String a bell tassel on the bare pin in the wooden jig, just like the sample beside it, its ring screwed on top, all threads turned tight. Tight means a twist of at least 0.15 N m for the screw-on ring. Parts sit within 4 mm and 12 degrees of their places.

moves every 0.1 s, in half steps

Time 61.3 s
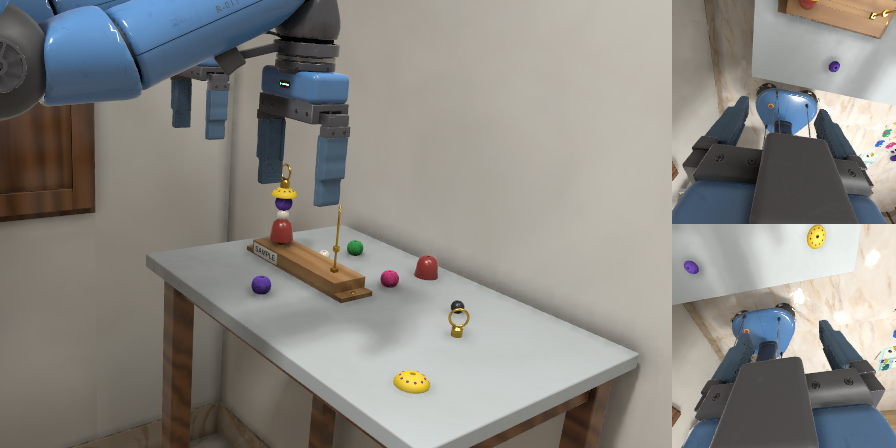C516 R491552436501600500564500423094e428519393 L449552516500600500564500423094e379513483

hold
B501499500
B505497500
B510493500
B515489500
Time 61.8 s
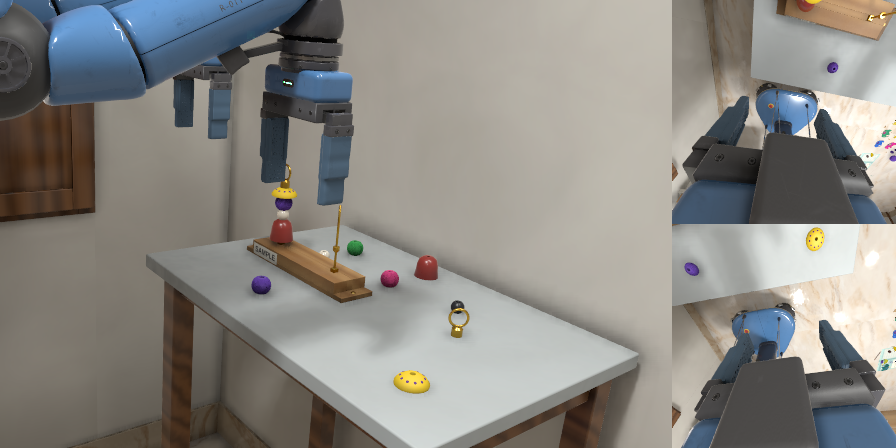C516 R493552436501600500564500423094e431519394 L450551516500600500564500423094e381513483

B519486499
B523484499
B527482499
B530479500
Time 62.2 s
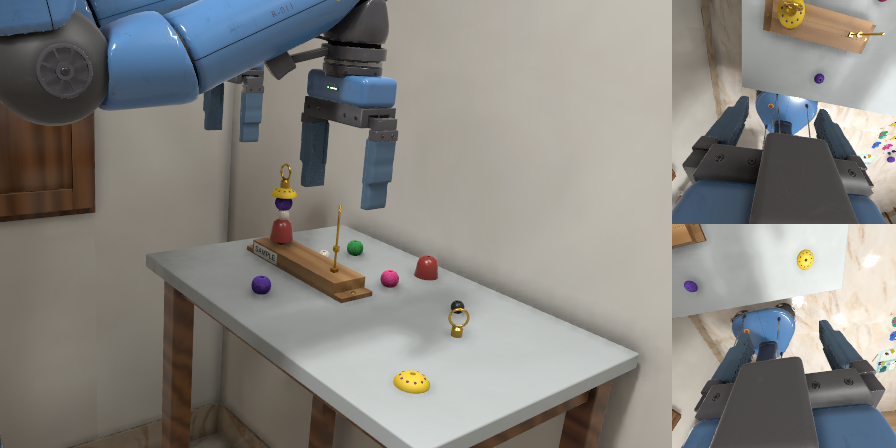C516 R506552437501600500564500423094e442519394 L463552517500600500564500423094e393513484

B532477500
B533476499
B535476499
B536475499
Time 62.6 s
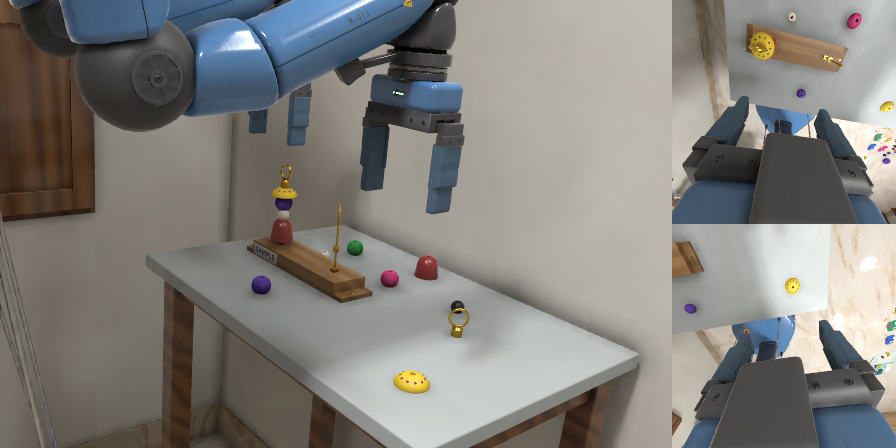C516 R524552438501600500563500423094e460519396 L481552518500600500563500423094e411513485

B535475499
B534476499
B533477499
B531479499
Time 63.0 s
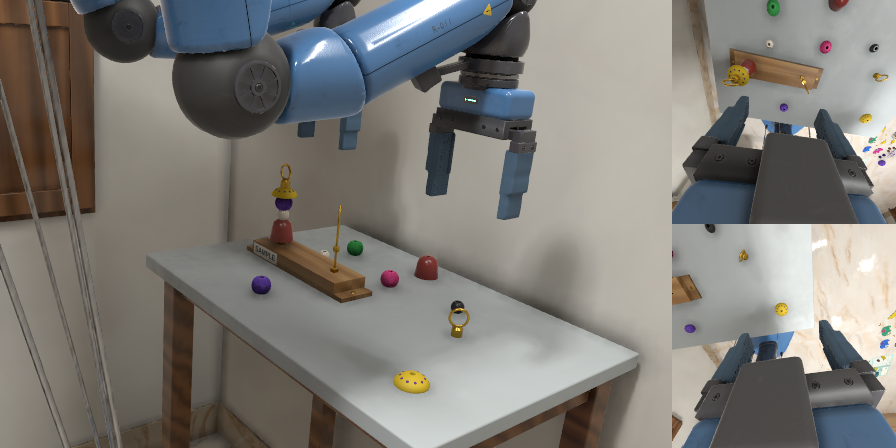C516 R543552439501600500563500423094e479519397 L501552519500600500563500422094e430513487

B528480500
B525483500
B521485500
B517488499
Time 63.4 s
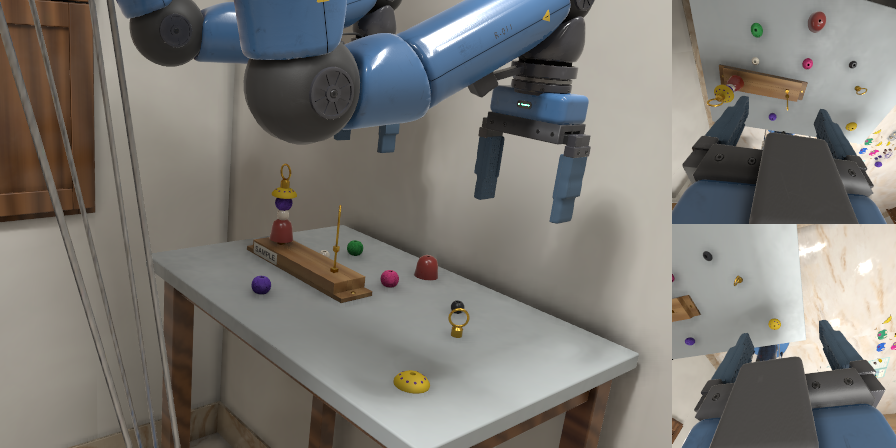C516 R557552440500600500563500422094e493519398 L515552520500600500563500422094e444513488

B512491499
B507495500
B503498500
hold
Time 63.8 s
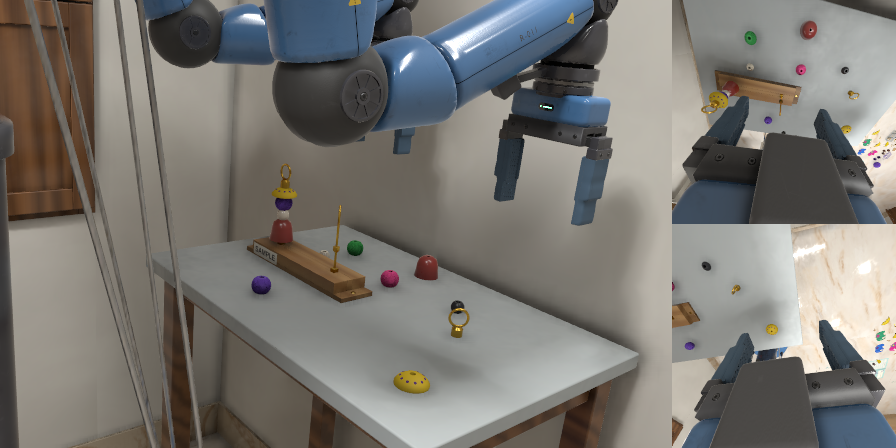C516 R561552440500600500563500422094e497519398 L519552520500600500563500422094e449513488

hold
hold
hold
hold
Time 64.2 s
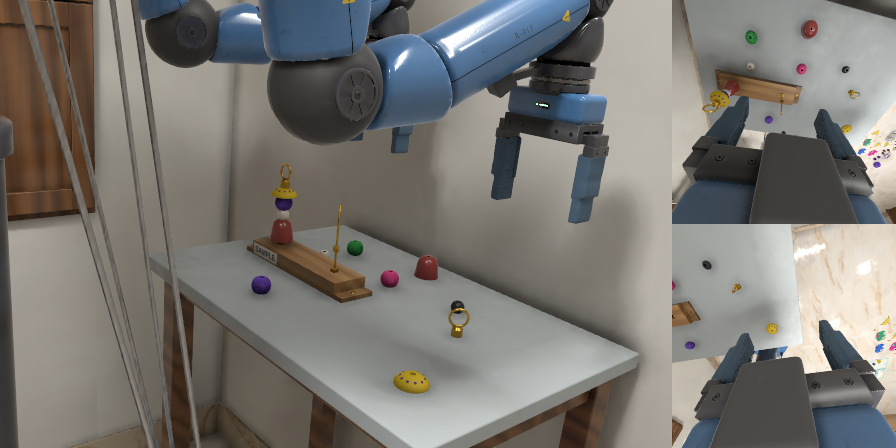C516 R560552440501600500563500422094e497519398 L518552520500600500563500422094e448513488

L516518504505502496464
L531540510508504489500
L545558517513506484500
L557570521516508479500
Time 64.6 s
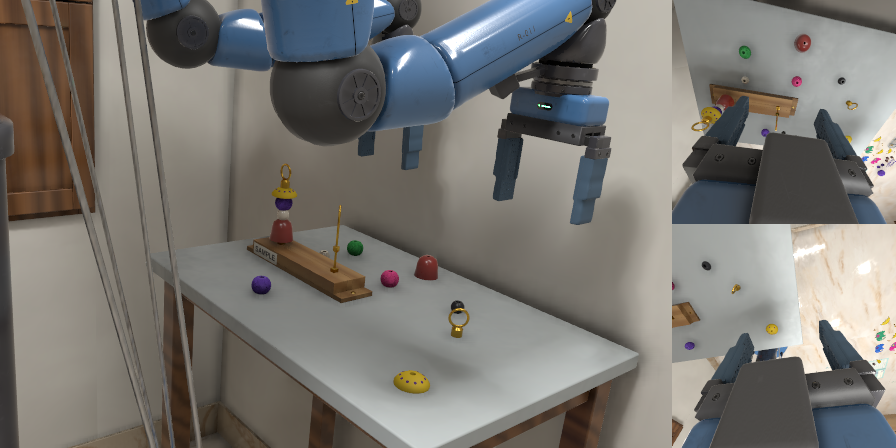C516 R561552440501600500563500422094e497519398 L525560522507600505561500421094e449513487

L563578522517510477500
L564580520517510475500
L564580520517510475500
L560582520516510474500
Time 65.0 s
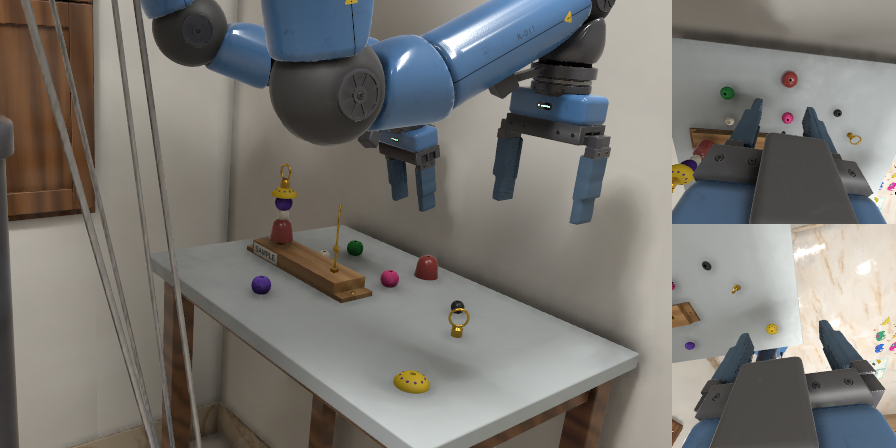C516 R561552440501600500563500422094e497519398 L539577527524596516555500416058e451512487

L550580517515510476500
L538578513513508480500
L523570508507504486500
L508558502
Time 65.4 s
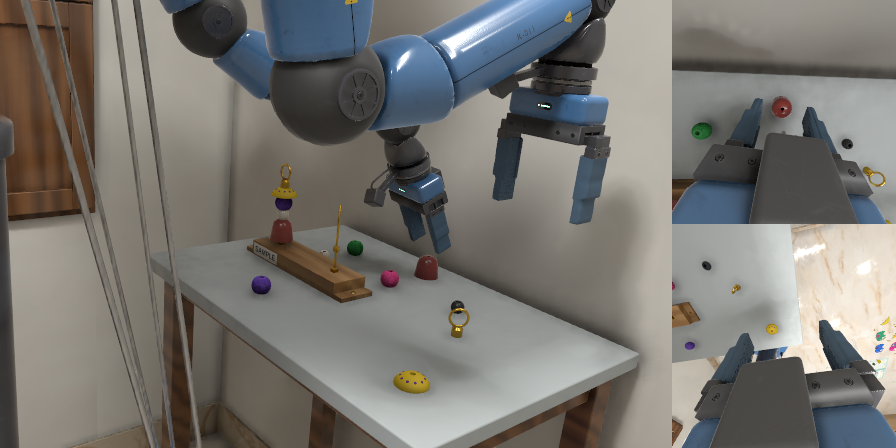C516 R561552440501600500563500422094e497519398 L547594530538590522550500414058e457508490

L500544500
L500534500
L500518500
L500504500
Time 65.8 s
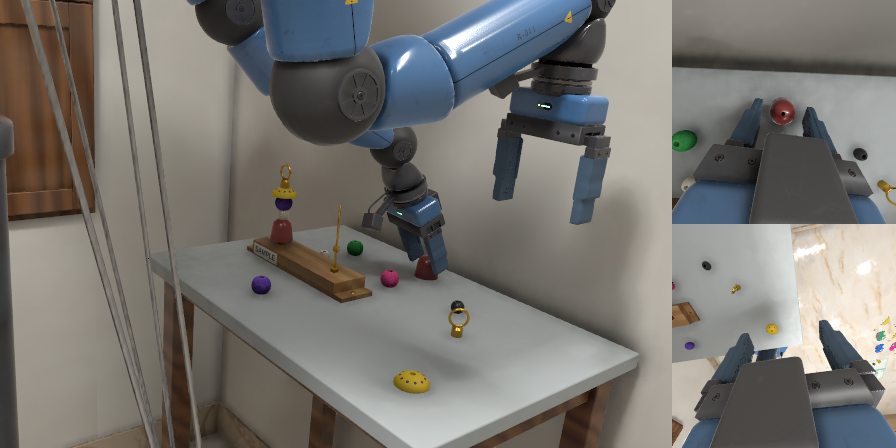C516 R561552440501600500563500422094e497519398 L547602530538590522550500414058e463504492

L498500499
hold
hold
hold
L498504499
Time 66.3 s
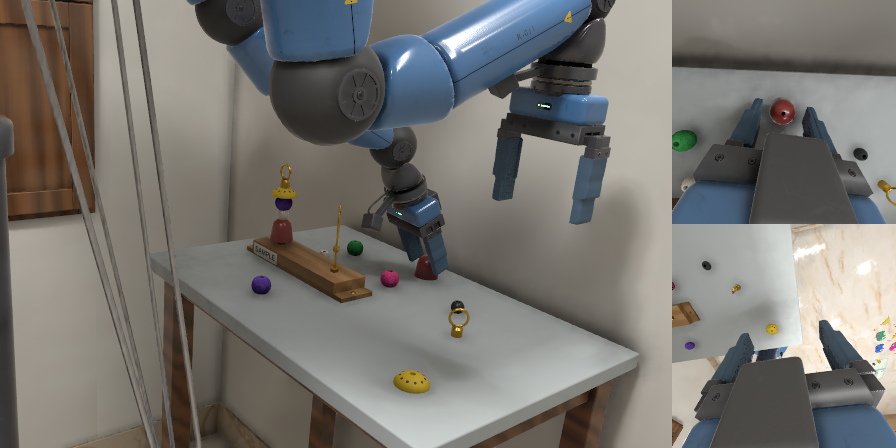C516 R561552440501600500563500422094e497519398 L547602530538590522550500414058e463504492

L496508500500500500475
hold
hold
hold
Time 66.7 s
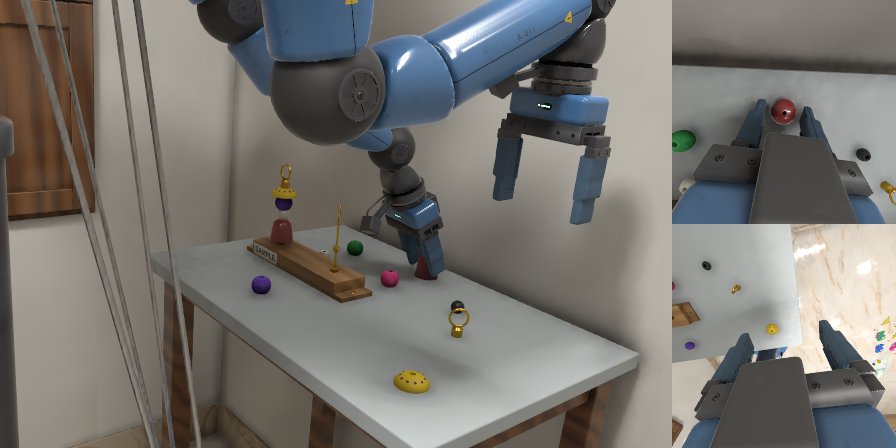C516 R561552440501600500563500422094e497519398 L547603530538590522550500414043e464504492

hold
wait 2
L498500499500500500496
hold
hold
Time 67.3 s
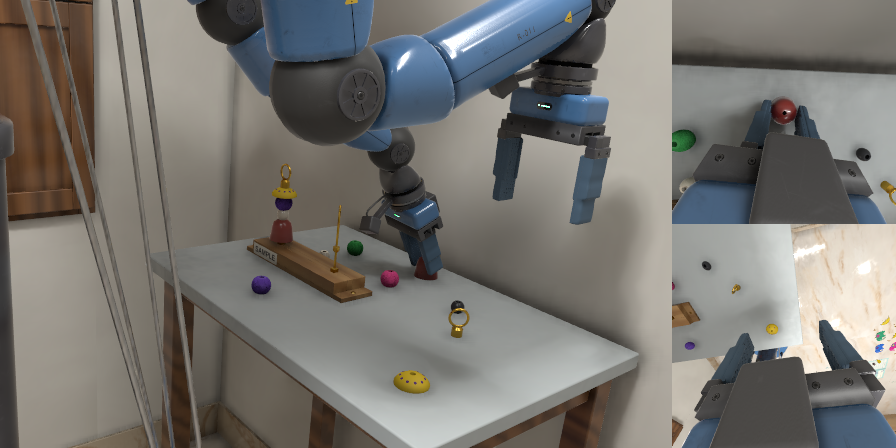C516 R561552440501600500563500422094e497519398 L546603530538590522550500414036e463504492

hold
hold
hold
L500476500
L501450498
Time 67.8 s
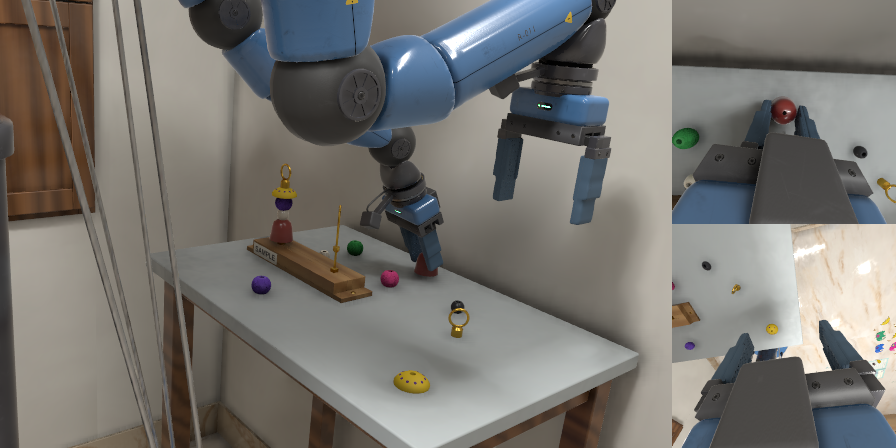C516 R561552440501600500563500422094e497519398 L546600530538590522551500414036e461506491

R498498499 L500426491500504500500
L496412482500506500500
L489406469500506500500
L487406457500506500500
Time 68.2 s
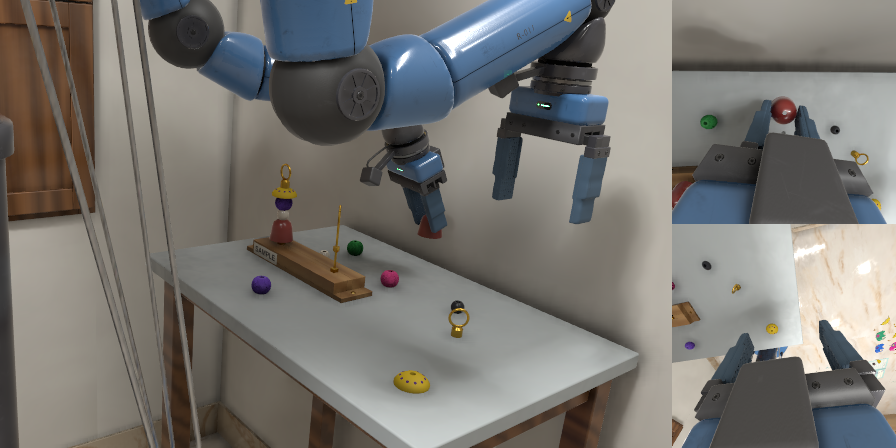C516 R561552440501600500563500422094e497519398 L545581525539590521547500412036e450513486

L478412448500506500500
L468420440500506500500
L451432438500506500500
L437446440500506500500
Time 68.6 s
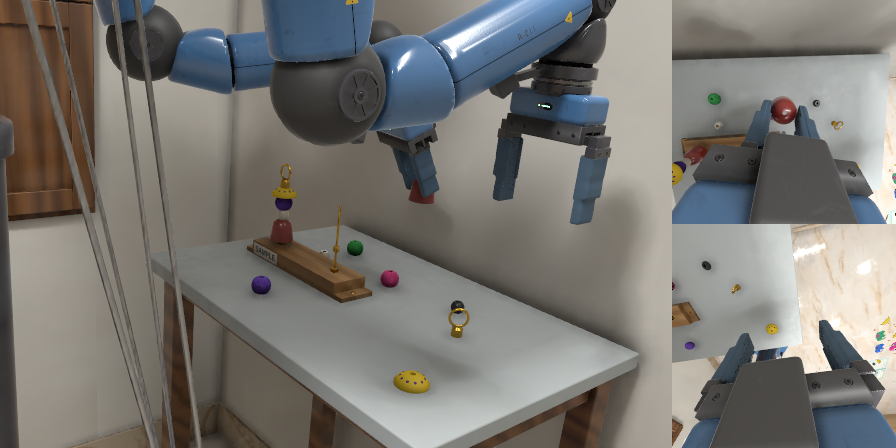C516 R561552440501600500563500422094e497519398 L536564512540590519543500410036e438517479

L421462452500506500500
L409478466500508500500
L403494487500508500500
L402506505499506502500
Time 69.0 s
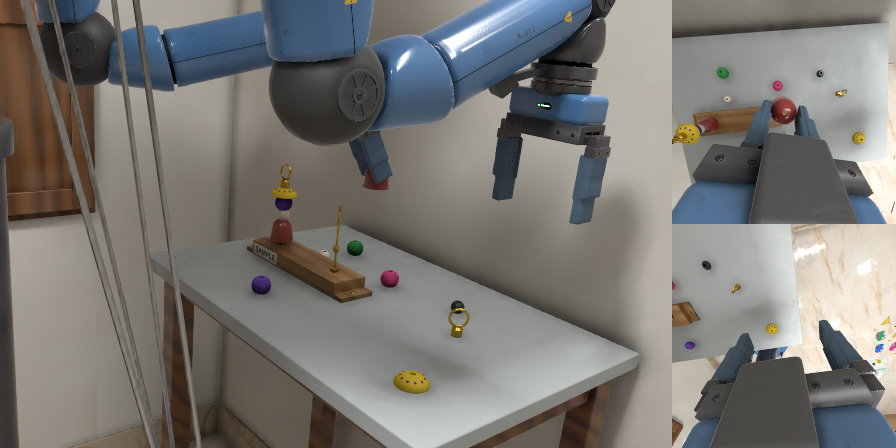C516 R561552440501600500563500422094e497519398 L516560506541590517538500407036e419520474

L421510513
L447510515500502500500
L474506511
L492504503
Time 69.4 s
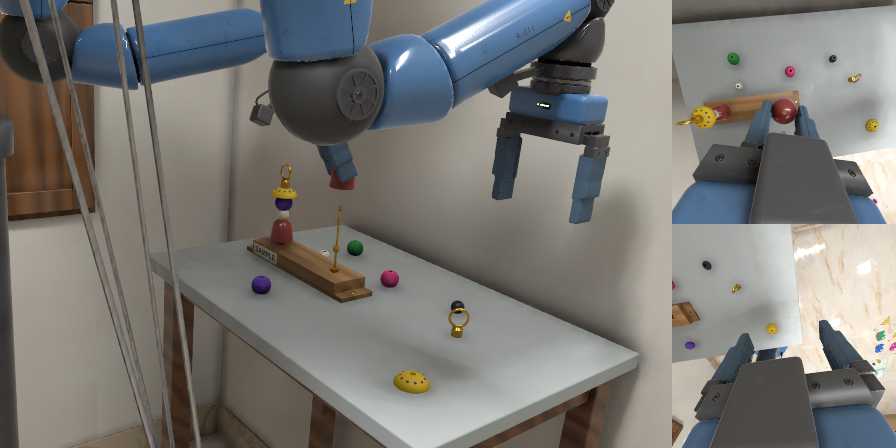C516 R560552440501600500563500422094e497519398 L506562509541590516537500407036e408520470

hold
L500500500
L500500500
L498518499
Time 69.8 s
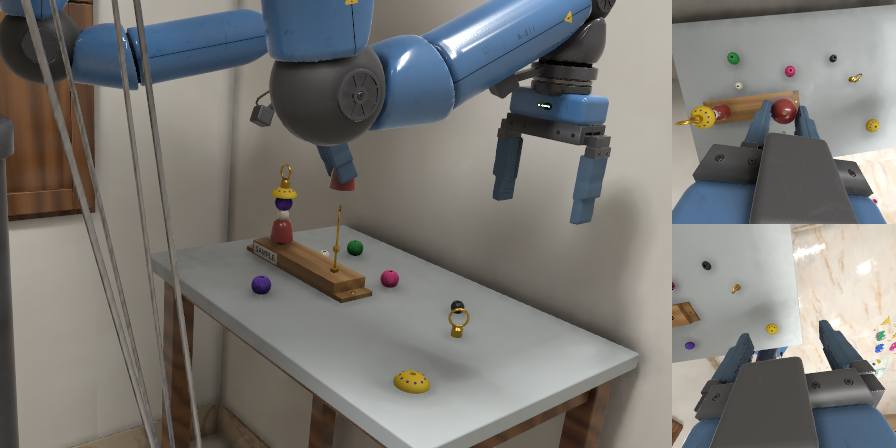C516 R561552440501600500563500422094e497519398 L506563509541590516537500407036e408520470

L498544499
L498558499
L500560500
L500548500
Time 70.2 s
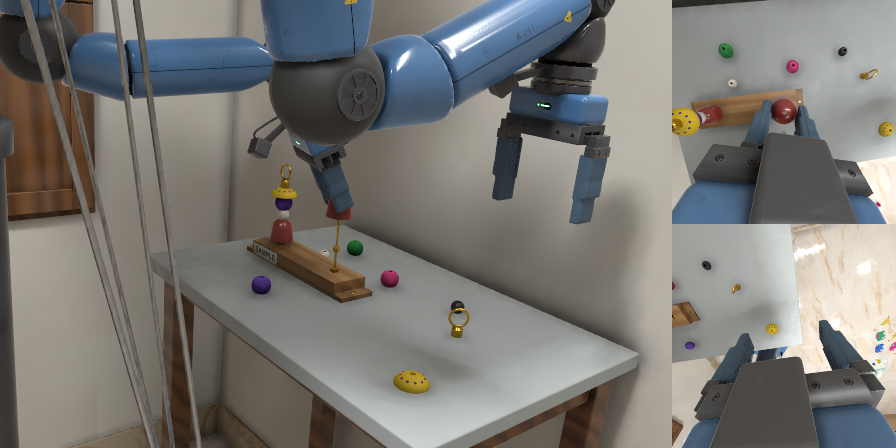C516 R561552440501600500563500422094e497519398 L506575509541590516537500407036e407520469

L500532500
L500530500
L500538500
L498552499
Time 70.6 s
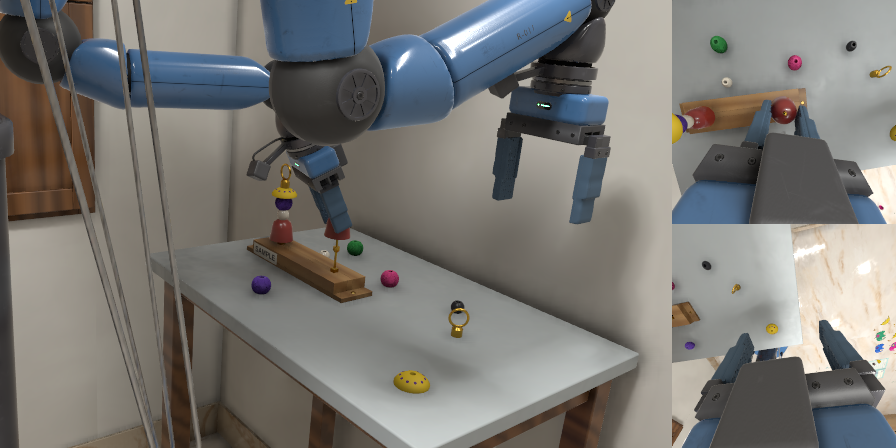C516 R561552440501600500563500422094e497519398 L506583509541590516537500407036e408520470

L498562499
L500556500
L500540500500500500513
L500520500
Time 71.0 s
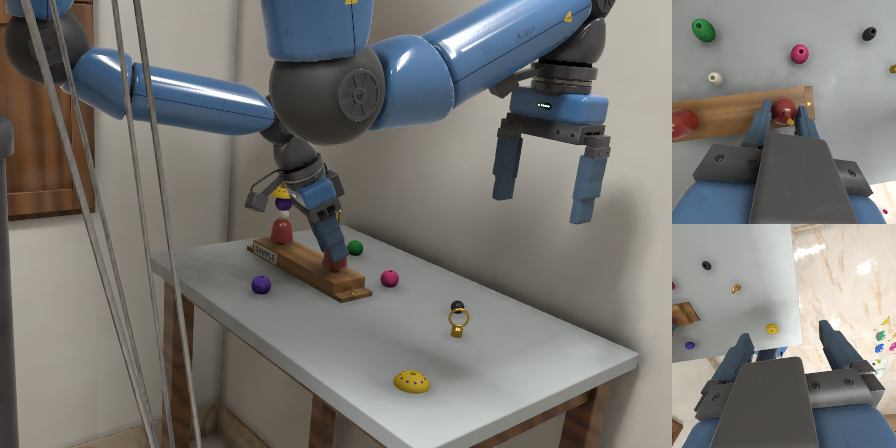C516 R561552440501600500563500422094e497519398 L506594509541590516537500407036e410520470

hold
hold
hold
L498500499
hold
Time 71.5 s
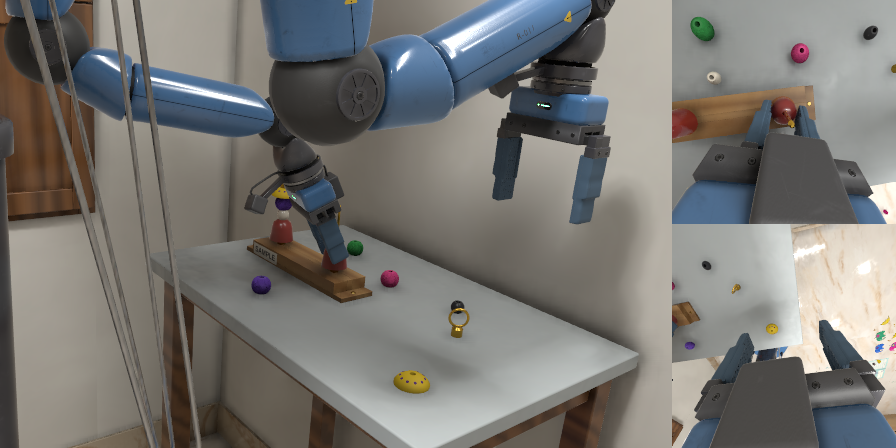C516 R561552440501600500563500422094e497519398 L506594509541590516537500407036e410520470

hold
hold
hold
hold
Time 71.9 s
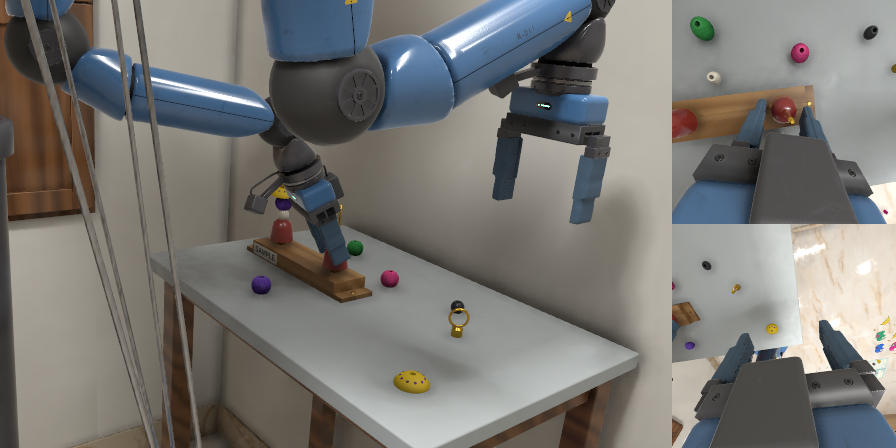C516 R561552440501600500563500422094e497519398 L506594509541590516537500407049e410520470

hold
hold
hold
hold
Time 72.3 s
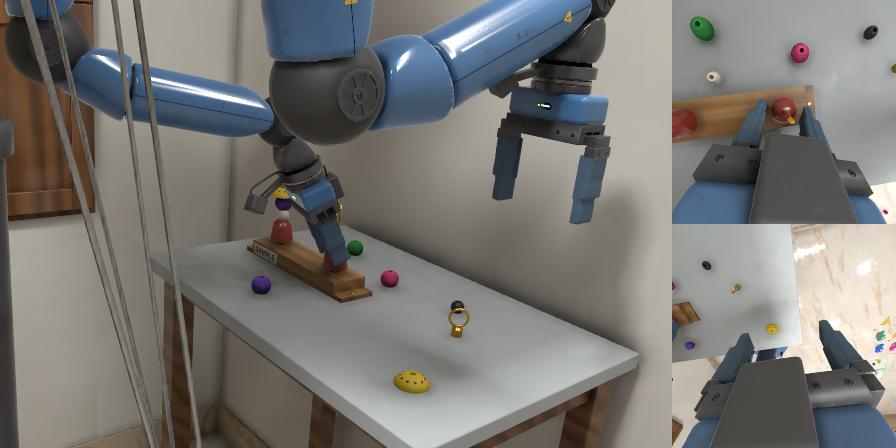C516 R561552440501600500563500422094e497519398 L506594509541590516537500407049e410520470

hold
hold
hold
hold
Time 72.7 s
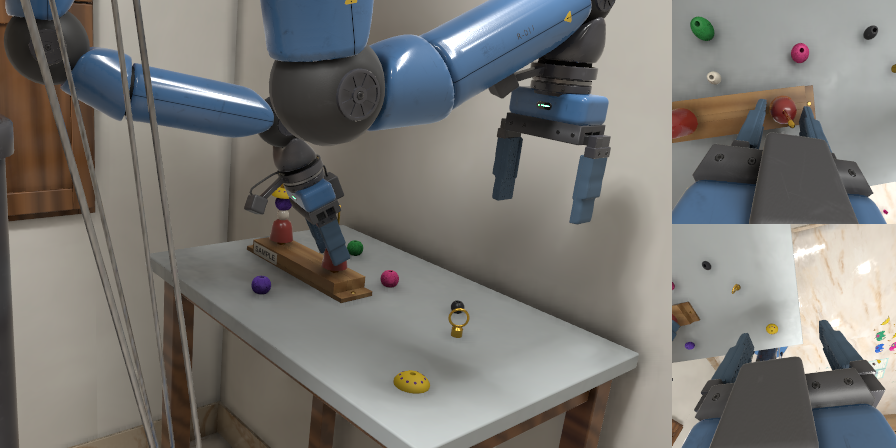C516 R561552440501600500563500422094e497519398 L506594509541590516537500407049e410520470

hold
hold
hold
L500476500
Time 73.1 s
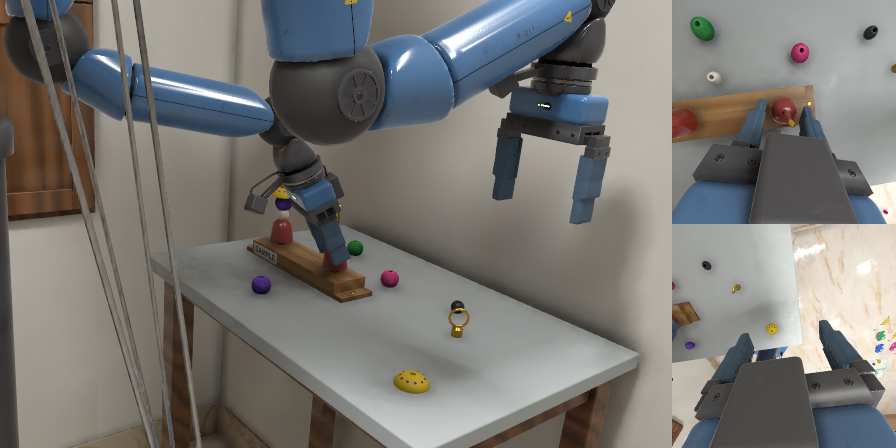C516 R561552440501600500563500422094e497519398 L506594509541590516537500407049e410520470

L502450501
L502442501
L507450504
L523472517499496506500
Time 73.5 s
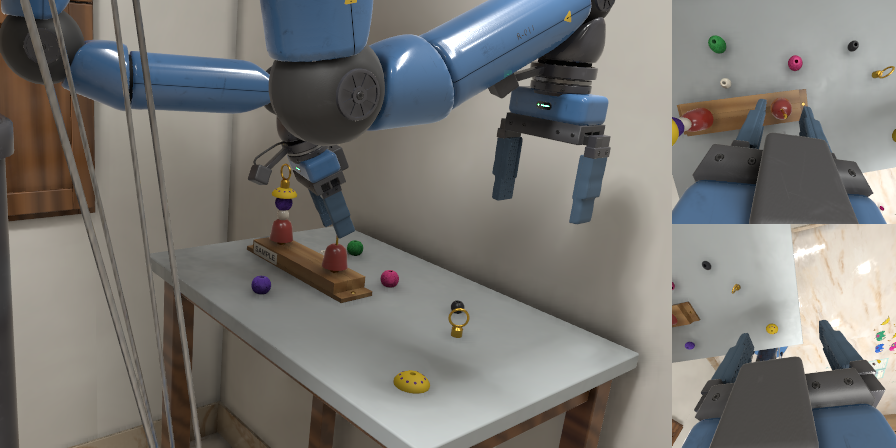C516 R560552440501600500563500422094e497519398 L507583509541590516537500407049e409520470

L539494534495492513494
L545514555490486519500
L540528571487482525500
L517530575486480527500
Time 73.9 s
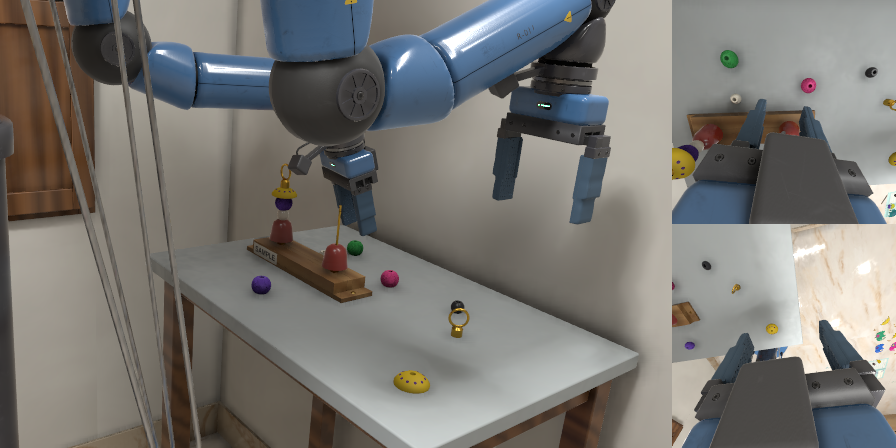C516 R561552440501600500563500422094e497519398 L516586522524596512547499412045e427519478

L490530574487480525500
L459528569486480527500
L440528563484482526500
L442530546487484520500
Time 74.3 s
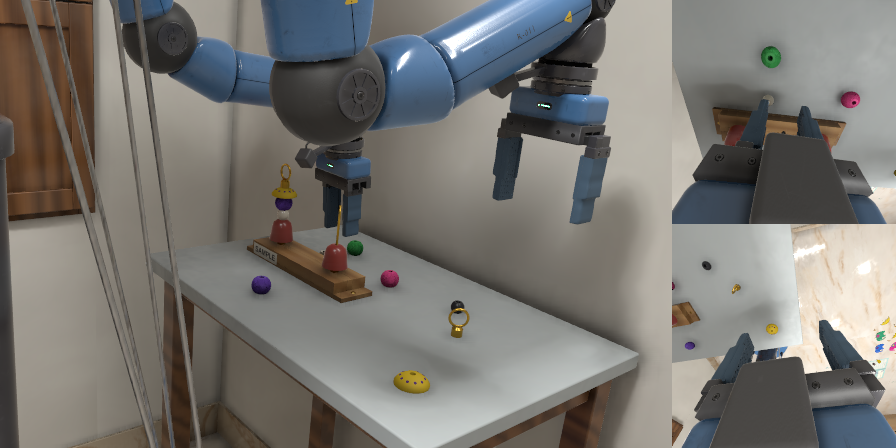C516 R561552440501600500563500422094e497519398 L507593537505600503560500420043e440515489

L454534528491488513500
L476542512495494506500
L492546503
L501542498
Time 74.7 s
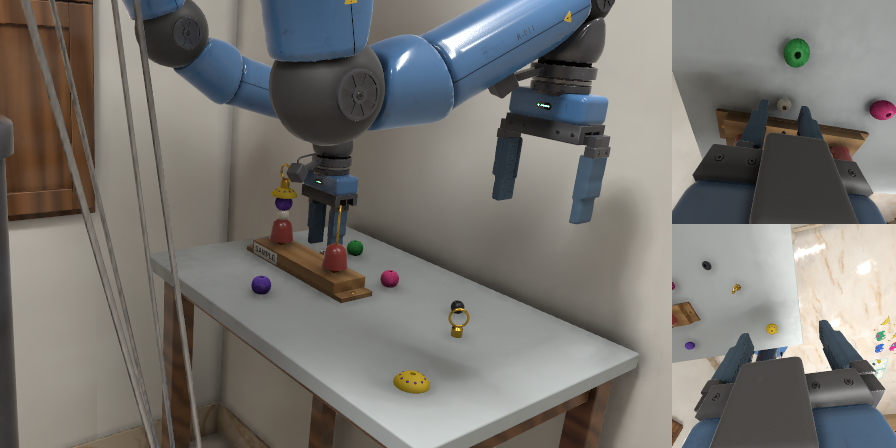C516 R561552440501600500563500422094e497519398 L502602539500600499563499422043e443513494

L501534498
L500518500
hold
hold
hold
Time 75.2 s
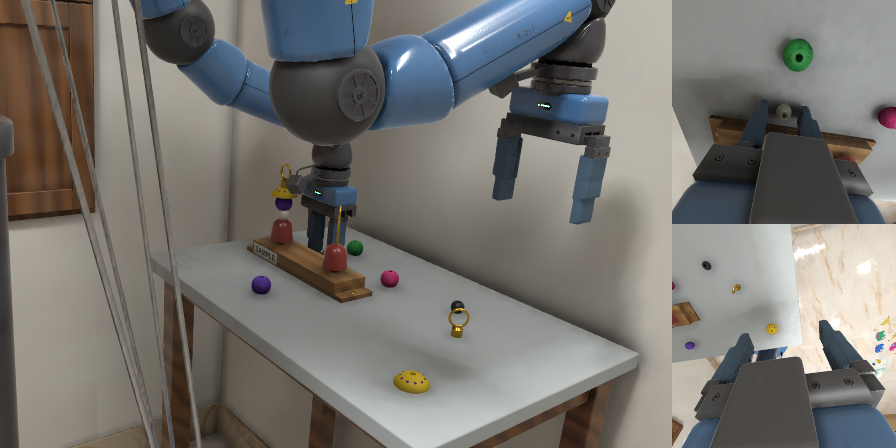C516 R561552440501600500563500422094e497519398 L502606539500600500563500422043e445512495

hold
L501504498
L500508500500500500474
L500506500
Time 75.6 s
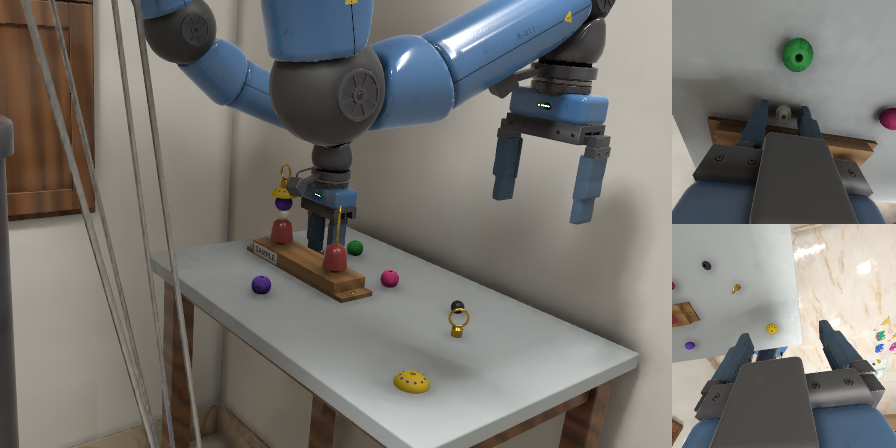C516 R561552440501600500563500422094e497519398 L502607539500600500563500422043e445512496

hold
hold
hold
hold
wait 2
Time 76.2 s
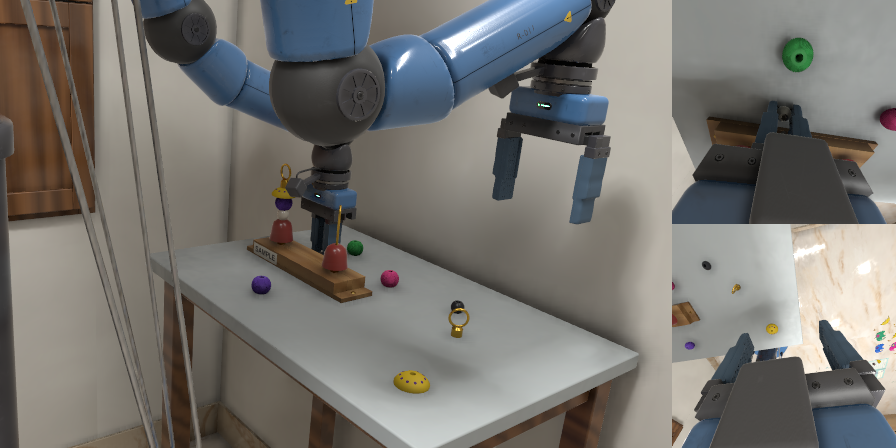C516 R561552440501600500563500422094e497519398 L502607539500600500563500422020e445512496

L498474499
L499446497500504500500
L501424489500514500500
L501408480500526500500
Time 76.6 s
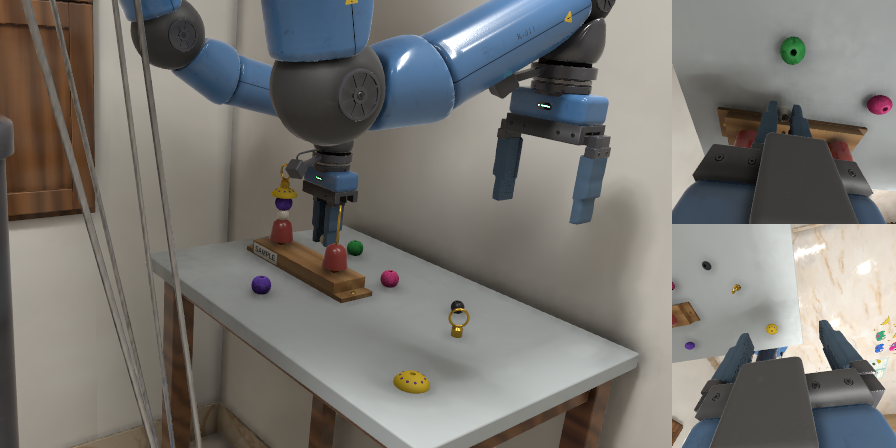C516 R561552440501600500563500422094e497519398 L502597538501600500559500419021e441514492

L503402468499532502505
L505404455499532502500
L507412443499524502500
L509424430499516502500
